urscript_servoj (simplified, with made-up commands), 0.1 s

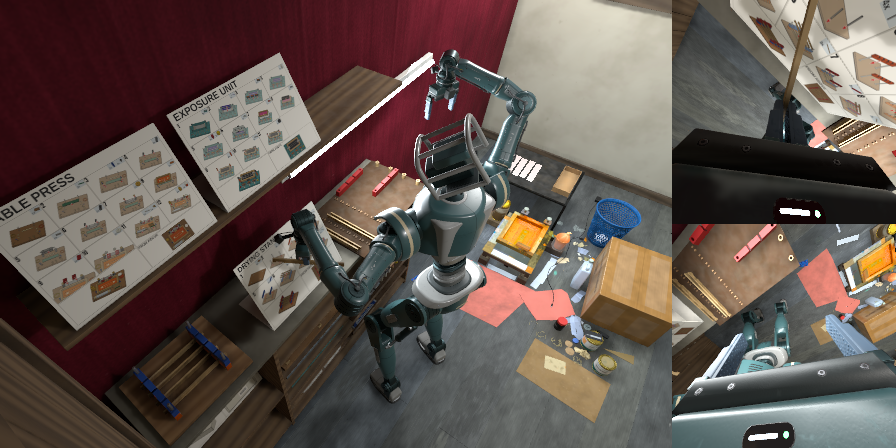R joints 163 35 -129 84 -38 108 -143, 372 -238 498, 0 0 -100, 0 -100 0, 110. L joints 75 124 -60 127 -73 99 58, 194 485 244, 0 0 -100, 79 -61 0, 5. Torso joints 425. Base. Camera -631 867 1430, 57 -35 -74, -54 -84 -1
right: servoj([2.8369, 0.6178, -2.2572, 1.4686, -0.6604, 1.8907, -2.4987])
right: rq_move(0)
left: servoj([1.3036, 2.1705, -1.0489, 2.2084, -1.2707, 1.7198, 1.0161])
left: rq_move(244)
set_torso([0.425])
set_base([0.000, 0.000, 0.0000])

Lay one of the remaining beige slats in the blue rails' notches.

left: rq_move(255)
set_base([-0.012, 0.033, 0.0002])
